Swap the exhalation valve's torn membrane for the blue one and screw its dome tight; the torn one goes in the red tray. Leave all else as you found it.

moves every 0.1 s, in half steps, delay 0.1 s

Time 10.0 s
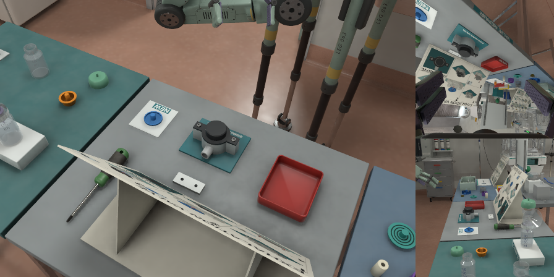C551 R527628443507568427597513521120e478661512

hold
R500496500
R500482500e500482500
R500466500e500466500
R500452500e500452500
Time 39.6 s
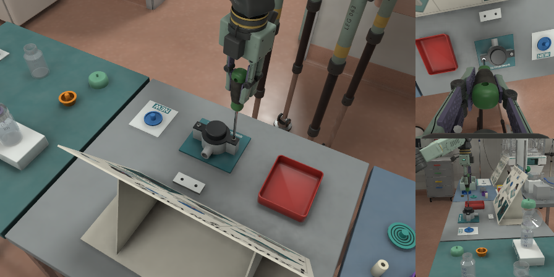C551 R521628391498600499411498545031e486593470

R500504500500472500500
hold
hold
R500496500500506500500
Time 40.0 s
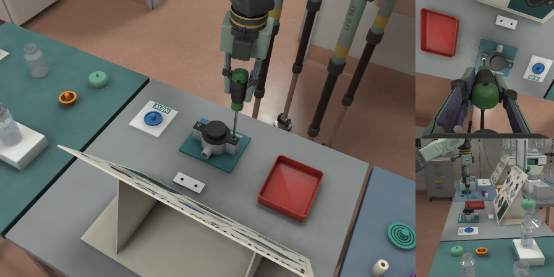C551 R521628391498600499403498524031e486593470

R500490500500518500500
R500490500500556500500
R500494500500596500500
R502498499500614500500
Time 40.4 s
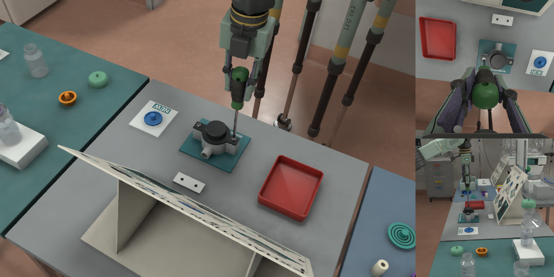C551 R521627391497600499414498551031e488588471

R502500499500618500500
R500500500500618500500e508482502
R500498500499620498500
R501500497499618498500e501502497
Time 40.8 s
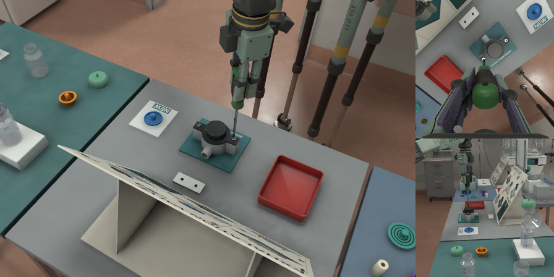C551 R521627391498600501484498599031e490583472

R501498497500616500500e501500497
R501500497500618500500e499506494
R500498500500618500500
R500500500500616500500e498504501
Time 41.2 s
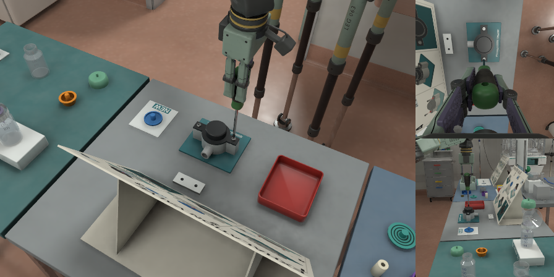C551 R522627390500600502566499575031e490583472

R497498499500616500500e496508500
R499500498502620499500e496508500
R500500500502620499500e499498505
R500500500500618500500e497500507
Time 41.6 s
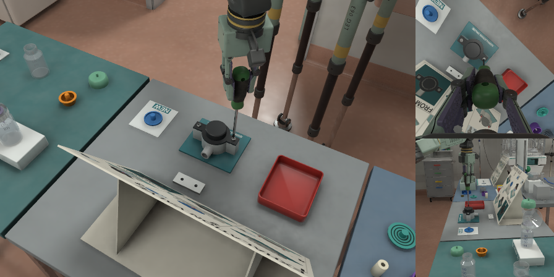C551 R521627390502600502600498499031e489584472

R498500501500618500500e495504508
R498500501500616500500e497502507
R498500501500618500500e497506502
R498498501500616500500e499500505
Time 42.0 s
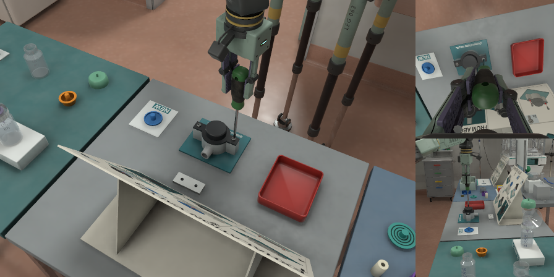C551 R521627390503600500563498422031e489584473

R498500501500618500500e498502504
R501500502502620499500e498502501
R501502502502612499500e497504499
R500508500500570500500
